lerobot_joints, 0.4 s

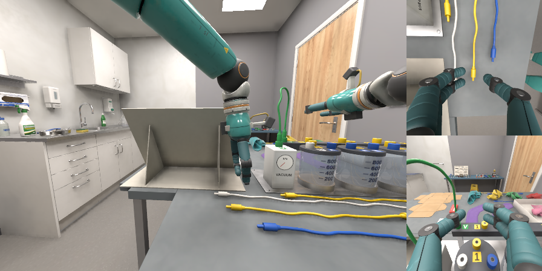R joints 113 61 -121 89 -11 -33 -136, 742 -234 256, 97 17 -17, 18 -98 5, 31, tips 0 -24 145, 12 23 147, -12 24 146. L joints 122 27 -122 69 -38 56 -131, 537 2 100, -2 -15 -99, -99 -12 4, 32, tips 0 25 145, 12 -24 147, -12 -24 146. Torso joints 477. Base. Camera 198 22 240, 96 24 -14, 24 -97 0
{"right_j1.pos": 112.9, "right_j2.pos": 60.9, "right_j3.pos": -121.3, "right_j4.pos": 88.7, "right_j5.pos": -10.9, "right_j6.pos": -33.5, "right_j7.pos": -136.4, "right_grip.pos": 24, "right_thumb_x.pos": 0.0, "right_thumb_y.pos": -24.3, "right_thumb_z.pos": 145.3, "right_index_x.pos": 11.5, "right_index_y.pos": 23.2, "right_index_z.pos": 146.6, "right_middle_x.pos": -11.5, "right_middle_y.pos": 24.0, "right_middle_z.pos": 146.2, "left_j1.pos": 121.7, "left_j2.pos": 27.1, "left_j3.pos": -122.4, "left_j4.pos": 69.0, "left_j5.pos": -38.1, "left_j6.pos": 56.0, "left_j7.pos": -130.7, "left_grip.pos": 25, "left_thumb_x.pos": 0.0, "left_thumb_y.pos": 25.2, "left_thumb_z.pos": 145.4, "left_index_x.pos": 11.5, "left_index_y.pos": -23.7, "left_index_z.pos": 146.5, "left_middle_x.pos": -11.5, "left_middle_y.pos": -24.0, "left_middle_z.pos": 146.4, "t1.pos": 476.6, "forward.pos": 0.0, "left.pos": 0.0, "turn_left.pos": 0.0}

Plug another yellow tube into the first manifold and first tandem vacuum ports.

{"right_j1.pos": 112.9, "right_j2.pos": 60.9, "right_j3.pos": -121.3, "right_j4.pos": 88.7, "right_j5.pos": -10.9, "right_j6.pos": -33.5, "right_j7.pos": -136.4, "right_grip.pos": 24, "right_thumb_x.pos": 0.0, "right_thumb_y.pos": -24.4, "right_thumb_z.pos": 145.3, "right_index_x.pos": 11.5, "right_index_y.pos": 23.1, "right_index_z.pos": 146.6, "right_middle_x.pos": -11.5, "right_middle_y.pos": 23.7, "right_middle_z.pos": 146.2, "left_j1.pos": 122.4, "left_j2.pos": 22.4, "left_j3.pos": -126.4, "left_j4.pos": 68.0, "left_j5.pos": -41.4, "left_j6.pos": 58.3, "left_j7.pos": -125.9, "left_grip.pos": 25, "left_thumb_x.pos": 0.0, "left_thumb_y.pos": 25.5, "left_thumb_z.pos": 145.5, "left_index_x.pos": 11.5, "left_index_y.pos": -24.4, "left_index_z.pos": 147.0, "left_middle_x.pos": -11.5, "left_middle_y.pos": -24.5, "left_middle_z.pos": 147.0, "t1.pos": 476.6, "forward.pos": -0.1, "left.pos": 0.0, "turn_left.pos": 0.0}
